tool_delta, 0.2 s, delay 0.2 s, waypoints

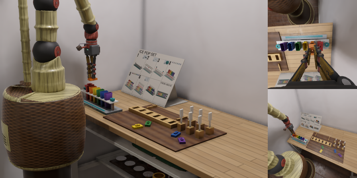R -239 591 2350, 0 100 -1, -60 1 80, 11. Base. Camera 767, 0 28 96, 100 0 0

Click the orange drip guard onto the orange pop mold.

R501501505499500500495 B500500500
